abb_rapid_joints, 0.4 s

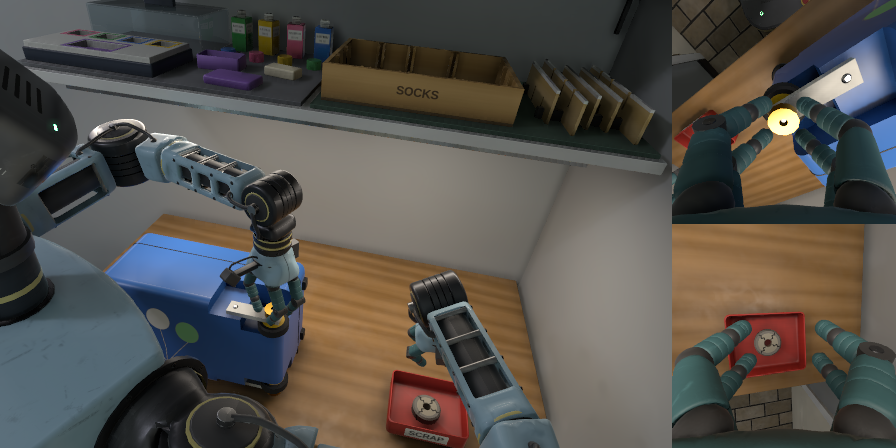R joints 74 72 -79 114 -117 74 -66, 520 -326 163, 42 -8 -90, 31 -92 23, 58, tips 19 -38 131, 19 37 131, -19 37 131, -19 -37 131. L joints 99 9 -88 100 -81 92 167, 370 -52 238, 0 0 -100, 24 97 0, 22, tips 18 19 132, 19 -19 131, -19 -19 131, -19 19 131. Torso joints 692. Base. Camera -38 -393 774, 72 41 -56, 53 -84 8
T_ROB_R: MoveAbsJ [73.9,71.8,-78.6,114.0,-117.2,73.6,-66.1], vmax, fine, tool0;
T_ROB_R: g_MoveTo 58.1;
T_ROB_R: Set_thumb [18.8,-37.6,131.3];
T_ROB_R: Set_index [18.6,36.7,131.4];
T_ROB_R: Set_middle [-18.6,37.3,131.4];
T_ROB_R: Set_ring [-18.6,-36.9,130.9];
T_ROB_L: MoveAbsJ [99.0,9.4,-88.1,99.6,-80.8,91.9,166.7], vmax, fine, tool0;
T_ROB_L: g_MoveTo 21.6;
T_ROB_L: Set_thumb [18.2,19.1,131.5];
T_ROB_L: Set_index [18.6,-18.8,130.9];
T_ROB_L: Set_middle [-18.6,-19.2,131.3];
T_ROB_L: Set_ring [-18.6,19.5,131.1];
Set_torso [692.4];
Set_base [0.0,0.0,0.0];

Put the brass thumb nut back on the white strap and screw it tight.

T_ROB_R: g_MoveTo 58.9;
T_ROB_R: Set_thumb [18.9,-37.8,131.5];
T_ROB_R: Set_index [18.6,37.0,131.4];
T_ROB_R: Set_middle [-18.6,37.6,131.4];
T_ROB_R: Set_ring [-18.6,-37.3,131.0];
T_ROB_L: MoveAbsJ [99.0,9.4,-88.1,99.6,-80.8,91.9,167.0], vmax, fine, tool0;
T_ROB_L: g_MoveTo 10.1;
T_ROB_L: Set_thumb [18.2,12.8,130.6];
T_ROB_L: Set_index [18.6,-14.7,130.0];
T_ROB_L: Set_middle [-18.6,-13.5,130.3];
T_ROB_L: Set_ring [-18.6,14.4,130.1];
Set_base [0.1,0.0,0.0];
